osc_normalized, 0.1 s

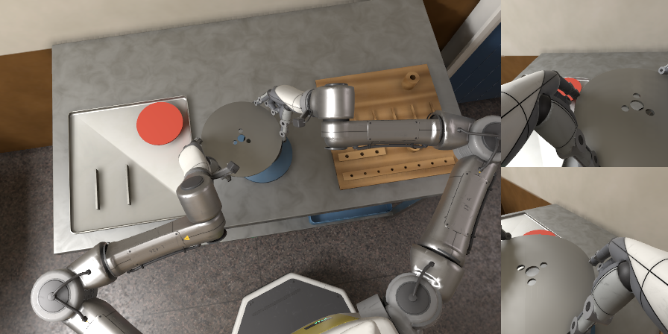R 633 -175 156, -5 42 -91, 99 10 -1, 75, tips 9 -11 133, 16 113 134, 6 47 80, -11 44 71. L 605 -1 157, 8 -41 -91, -97 -23 1, 75, tips 8 12 132, 16 -111 134, 7 -47 80, -10 -43 71. Base. Camera 261 50 1138, 27 -12 -95, -45 -89 -2

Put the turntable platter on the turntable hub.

[-0.015, -0.090, -0.016, 0.000, -0.001, 0.015, -0.16, 0.000, 0.000, 0.000, 0.000, 0.000, 0.000, 0.000, 0.000, 0.000, 0.000, 0.000, 0.000, -0.026, -0.092, -0.018, 0.001, 0.005, 0.016, -0.16, 0.000, -0.006, 0.006, 0.000, 0.017, 0.006, 0.000, 0.000, 0.000, 0.000, 0.000, 0.000, 0.000, 0.000, 0.000]
